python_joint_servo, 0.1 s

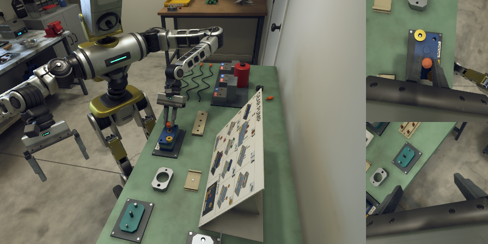R joints 56 78 -33 118 -103 91 37, 438 -371 1064, 47 -2 -88, -6 -100 0, 110. L joints 95 42 -102 126 -106 54 27, 385 36 950, 24 -44 -87, -88 -48 0, 21. Torso joints 407. Base. Camera 994 -357 1558, -61 46 -65, 65 76 -6
right.servo_j([0.971, 1.361, -0.584, 2.060, -1.798, 1.590, 0.647])
right.gripper.move(0.110)
left.servo_j([1.656, 0.733, -1.777, 2.196, -1.843, 0.938, 0.479])
left.gripper.move(0.021)
torso.move(0.407)
base.move(0.000, 0.000, 0.000)

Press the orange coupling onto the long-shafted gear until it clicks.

left.servo_j([1.645, 0.732, -1.782, 2.193, -1.859, 0.932, 0.482])
left.gripper.move(0.013)
